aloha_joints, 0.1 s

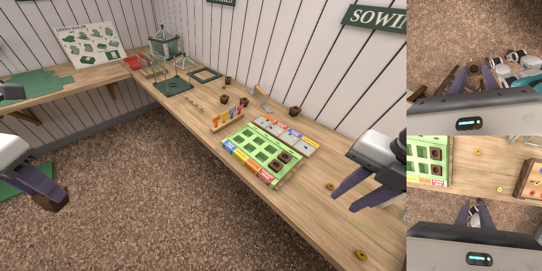R joints 109 85 -100 136 -83 95 102, 298 -329 196, 0 0 -100, -78 -63 0, 27. L joints 130 84 -114 134 104 -98 40, 297 331 234, 1 0 -100, -18 -98 0, 43. Torso joints 390. Base. Head 0 46. Camera 148 0 561, 70 0 -72, 0 -100 0
[2.275, 1.458, -1.991, 2.342, 1.816, -1.717, 0.701, 0.34, 1.895, 1.482, -1.744, 2.370, -1.447, 1.656, 1.783, 0.21, 0.390, 0.000, 0.000, 0.000, -0.001, 0.801]

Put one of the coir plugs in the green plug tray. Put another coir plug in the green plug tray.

[2.269, 1.447, -1.995, 2.331, 1.815, -1.712, 0.699, 0.30, 1.894, 1.483, -1.744, 2.368, -1.447, 1.656, 1.779, 0.21, 0.390, 0.005, 0.000, 0.010, -0.001, 0.802]
